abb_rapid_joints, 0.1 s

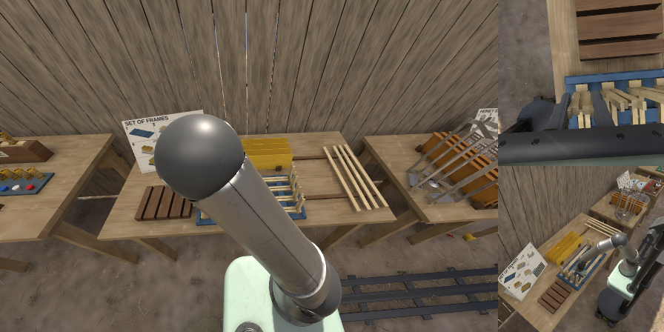R joints -65 30 -28 124 61 31 77, 350 336 112, 0 29 -96, 100 0 0, 28. Torso joints 572. Base. Camera 9 145 761, 64 -4 -77, -6 -100 0
MoveAbsJ [-65.3,30.2,-28.3,124.4,60.7,30.8,77.5], vmax, fine, tool0;
g_MoveTo 28.4;
Set_torso [571.8];
Set_base [0.0,0.0,0.0];

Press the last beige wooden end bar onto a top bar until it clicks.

MoveAbsJ [-64.6,30.8,-27.5,124.5,61.9,30.3,76.2], vmax, fine, tool0;
g_MoveTo 1.4;
Set_base [0.0,-0.1,0.0];
